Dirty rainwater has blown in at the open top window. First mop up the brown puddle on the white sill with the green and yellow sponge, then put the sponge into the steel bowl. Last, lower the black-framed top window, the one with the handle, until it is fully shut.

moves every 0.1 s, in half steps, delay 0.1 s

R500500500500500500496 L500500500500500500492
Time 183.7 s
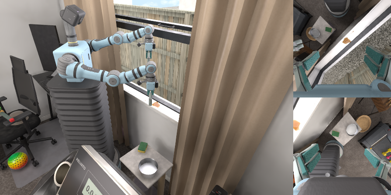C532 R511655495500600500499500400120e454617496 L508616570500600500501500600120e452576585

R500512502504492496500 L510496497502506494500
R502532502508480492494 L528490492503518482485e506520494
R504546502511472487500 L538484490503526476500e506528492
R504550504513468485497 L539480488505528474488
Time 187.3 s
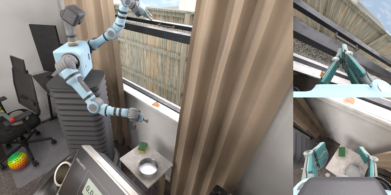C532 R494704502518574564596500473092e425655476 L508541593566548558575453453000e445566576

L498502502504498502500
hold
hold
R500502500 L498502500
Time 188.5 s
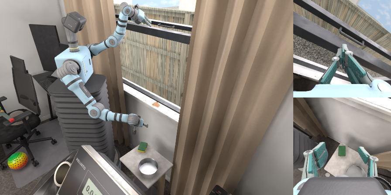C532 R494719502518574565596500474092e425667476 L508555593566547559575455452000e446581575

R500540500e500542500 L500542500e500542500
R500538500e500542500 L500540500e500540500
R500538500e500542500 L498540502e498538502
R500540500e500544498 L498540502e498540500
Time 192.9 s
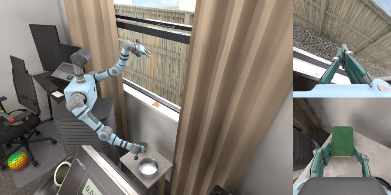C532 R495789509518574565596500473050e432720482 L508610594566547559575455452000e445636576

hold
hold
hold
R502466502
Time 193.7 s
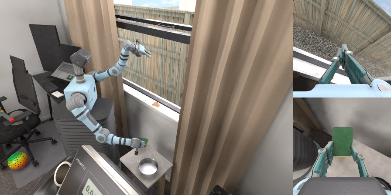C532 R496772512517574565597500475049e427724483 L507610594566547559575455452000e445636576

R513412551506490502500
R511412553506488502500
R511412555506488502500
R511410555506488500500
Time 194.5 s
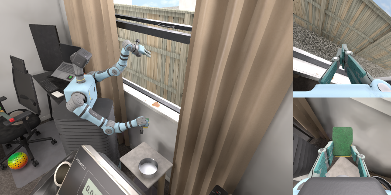C532 R501735535507571570599501489049e440713496 L508610594566547559575455452000e445636576

R507418564504490500500
R508420568502490500500
R508426570500490500500
R508434578500492498500
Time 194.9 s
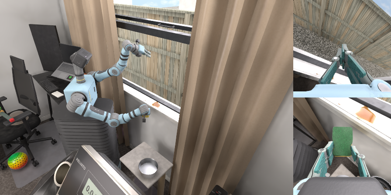C532 R503718550501570571600502497049e447702505 L508610594566547559575455452000e445636576

R509444586500494498500
R509460594498494498500
R507474598494494498500
R510484602494496498500
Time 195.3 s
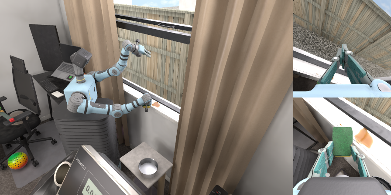C532 R504710569497572569600502502049e450688517 L508610594566547559575455452000e445636576

R509492594494498496500
R505498558
R503498520
hold
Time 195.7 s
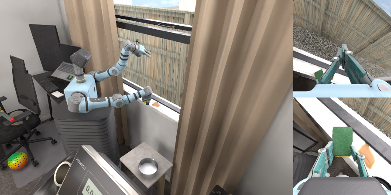C532 R505709582497574567600501504049e451676523 L508610594566547559575455452000e445636576

R504500498500500498500
hold
hold
hold
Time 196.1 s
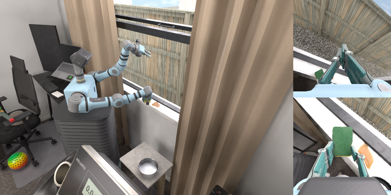C532 R505709582497574567600500504049e451676523 L508610594566547559575455452000e445636576

hold
R498530500
R500554500
R504542500500502500500
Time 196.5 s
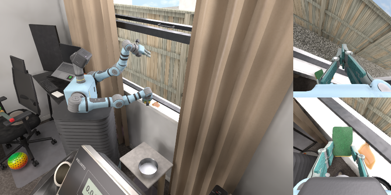C532 R505714582497574567600500504049e451679523 L508610594566547559575455452000e445636576

R510516499500506500500
R518504497500514500500
R530502494500522500500
R540504496500528500500
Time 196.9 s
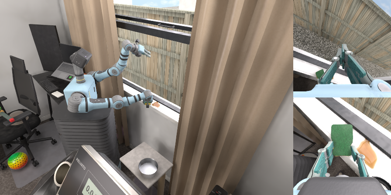C532 R509716581503574567600500495049e451680523 L507610594566547559575455452000e445636576

R542504498498528500500
R532502496498522498500
R520502491500518498500
R511502489500514500500
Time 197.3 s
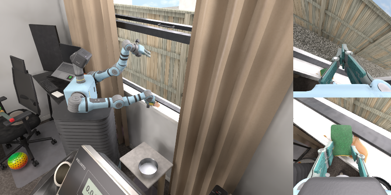C532 R515716580514574566598500479049e450681523 L507610594566547559575455452000e445636576

R510504491500512500500
R510504491500510500500
R508502492498508498500
R508502492498508500500
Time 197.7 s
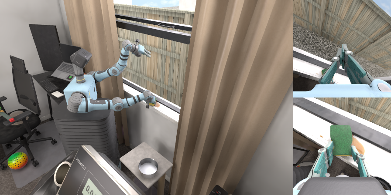C532 R516716579518574565596500473049e450684523 L507610594566547559575455452000e445636576

R508502494500508500500
R510504491500508500500
R510504491498508500500
R509504489498508500500
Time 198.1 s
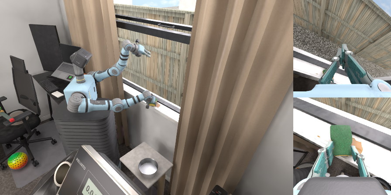C532 R518716577522574564595500467049e449686523 L507610594566547559575455452000e445636576

R509502489500510500500
R509502489500510500500
R511504487498510500500
R515504485498512500500
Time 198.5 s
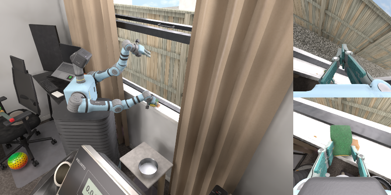C532 R519716575526574562592500461049e449688522 L507610594566547559575455452000e445636576

R515504485500512500500
R517504483500512500500
R519502481498514498500
R517502483498512498500
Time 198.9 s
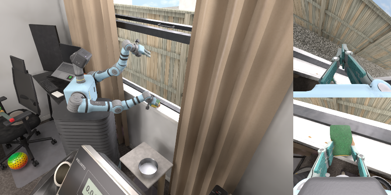C532 R523716572531574560589500454049e449689521 L507610594566547559575455452000e445636576

R515504485500510500500
R515504487500510500500
R513502489498510500500
R510502491498508500500
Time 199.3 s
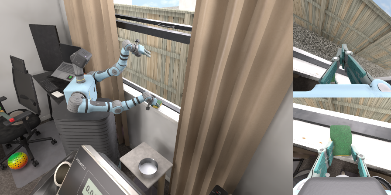C532 R525716569535574558585500448049e449689521 L507610594566547559575455452000e445636576

R508504494498506500500
R508504494
R508502494500504500500
R508502496
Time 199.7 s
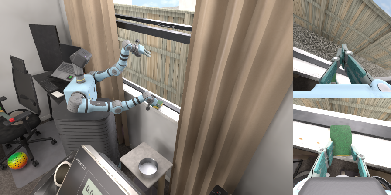C532 R526716568536574556584500446049e449689520 L507610594566547559575455452000e445636576

R506500494500504500500
R503478478
R500458456498504500500
R492462428500506500500
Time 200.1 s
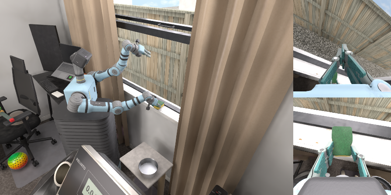C532 R527712563538574555582500443049e450689518 L508611594566547559575455452000e445636576

R485478409502510500500
R480498399502512500500
R480510395500514502500
R482524399498514502500
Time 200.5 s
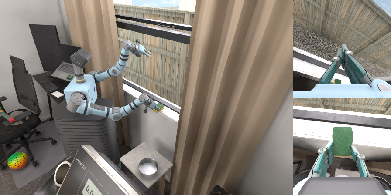C532 R523710543543573553577500436049e448700509 L508610594566547559575455452000e445636576

R483536401498514504500
R483548403498512504500
R483552409498512504500
R483560409498514504500
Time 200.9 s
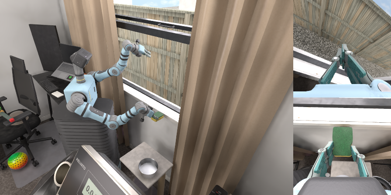C532 R519719522547574548570501429049e443710496 L508610594566547559575455452000e445636576

R485562411496514504500
R485564413496512504500
R483566417496512504500
R481568417496514502500
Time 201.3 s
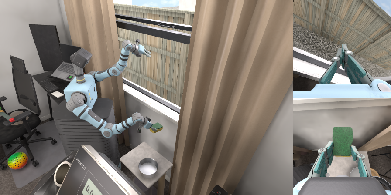C532 R516732504549576542563502423049e435717483 L508610594566547559575455452000e445636576

R481566417496514502500
R481566417496514504500
R482568419496514504500
R482568419496514502500
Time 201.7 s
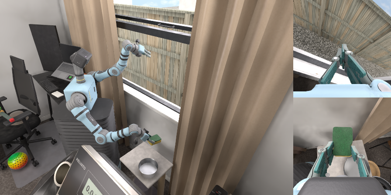C532 R512747486551578536555502417049e426721472 L508610594566547559575455452000e445636576

R482568419496514502500
R480568419496514502500
R480568421496516502500
R480568421496516502500
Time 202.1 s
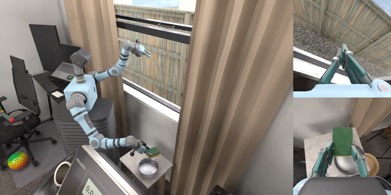C532 R508761469553579529547501412049e419722464 L508610594566547559575455452000e445636576

R480562427496514502500
R486538455496508502500
R495514482
hold
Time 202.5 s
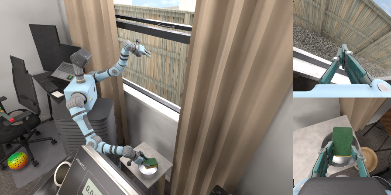C532 R506770459554581525541500409049e417721461 L508610593566547559575455452000e445636576

hold
hold
hold
R500498502
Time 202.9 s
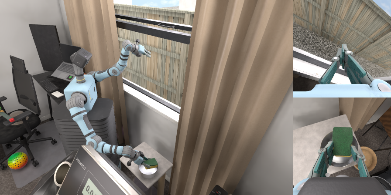C532 R506770459554581524541500409049e417722461 L508610594566547559575455452000e445636576

hold
hold
hold
R499520512
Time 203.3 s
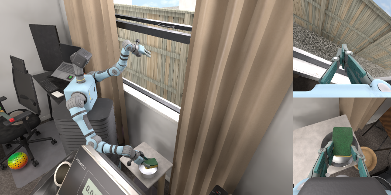C532 R506770459554581524541500409049e417722461 L508610594566547559575455452000e445636576

R497544520
R497558516
R498558506
R498550500
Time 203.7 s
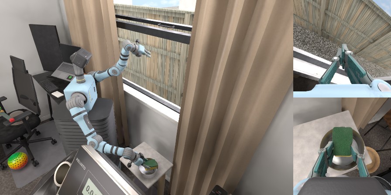C532 R506781462554581525541500409049e418723465 L508610594566547559575455452000e445636576

R498536500498502500522
R498520500
hold
hold
